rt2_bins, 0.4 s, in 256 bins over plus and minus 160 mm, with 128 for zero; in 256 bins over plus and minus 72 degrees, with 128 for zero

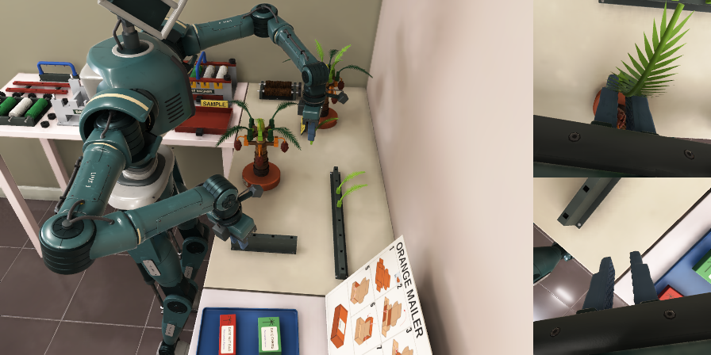R 317 -304 1012, 14 20 -97, 82 -57 0, 19. L 498 103 1052, 2 1 -100, -17 -99 -1, 10. Base. Camera 429 -978 1823, -5 75 -66, 100 7 0

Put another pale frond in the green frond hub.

0 128 128 128 128 128 128 211 95 134 157 128 127 72 255 128 128 128
